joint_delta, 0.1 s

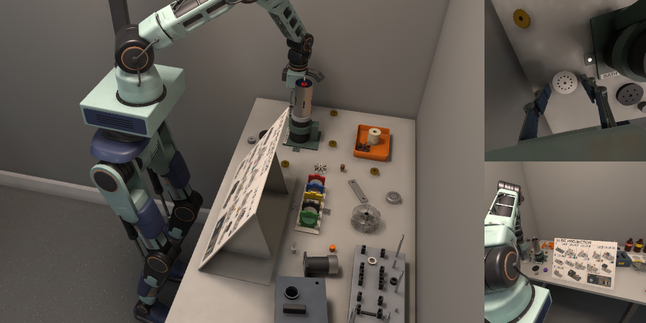R joints -27 58 21 91 -29 36 60, 431 361 25, 0 1 -100, 5 -100 -1, 73. Torso joints 426. Base. Camera 697 -1123 1109, -22 71 -66, 95 30 0

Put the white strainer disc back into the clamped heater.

R499500499501499498501500 B500500500
